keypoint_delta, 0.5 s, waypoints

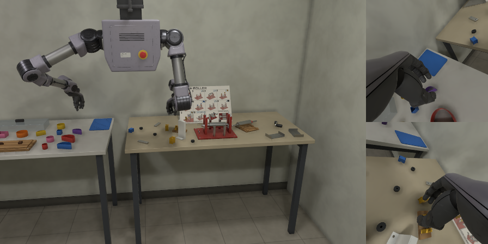R -75 654 1999, 3 100 -6, -67 6 74, 37, tips 15 20 125, 23 72 126, 5 72 126, -13 73 122, -34 73 109. L -689 591 1913, 0 100 1, -21 1 -98, 31, tips 15 -24 124, 23 -70 125, 5 -70 125, -13 -70 121, -33 -71 109. Base. Camera 822, 0 34 94, 100 0 0

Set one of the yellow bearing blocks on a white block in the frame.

R456548565540492518516502457t500503500i500500500m500499500r500500500l500500500 L500500500499500495501500504t500500500i500500500m500500500r500500500l500500500 B500500500
